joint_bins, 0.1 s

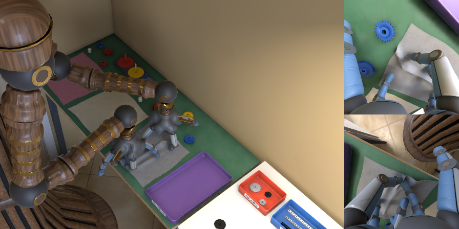R joints -23 -18 -4 109 -2 -91 -61, 361 -90 796, 0 0 -100, 4 100 0, 0, tips 0 -8 176, 116 0 177, 0 10 176, -116 0 177. L joints -9 11 -28 81 5 -90 131, 536 -35 799, 0 1 -100, 9 -100 0, 74, tips 0 45 179, 146 0 157, 0 -49 180, -146 0 157. Torso joints 575. Base. Camera 47 -1104 2297, 29 59 -75, 91 -41 3

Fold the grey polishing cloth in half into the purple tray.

128 128 128 128 128 128 128 0 128 128 128 128 128 128 128 128 128 128 128 128 128 128 128 128 128 128 128 87 128 126 128 128 128 128 128 127 128 128 128 128 128 128 128 128
